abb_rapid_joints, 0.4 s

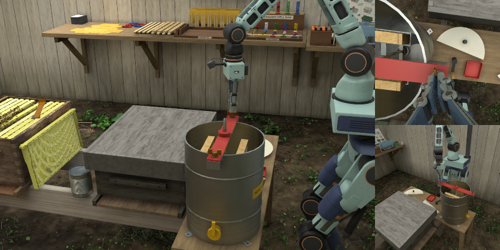R joints 15 26 34 112 -19 48 -173, 464 99 407, 0 0 -100, 37 -93 -1, 3. Torso joints 374. Base. Camera 232 1605 1000, 24 -88 -40, -97 -25 -2
MoveAbsJ [15.2,26.4,34.0,111.6,-19.2,47.8,-172.7], vmax, fine, tool0;
g_MoveTo 2.9;
Set_torso [374.2];
Set_base [0.0,0.0,0.0];

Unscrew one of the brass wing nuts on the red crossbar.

MoveAbsJ [15.0,26.5,34.1,111.2,-19.1,48.1,-172.6], vmax, fine, tool0;
g_MoveTo 40.2;
Set_base [0.0,-0.2,0.0];
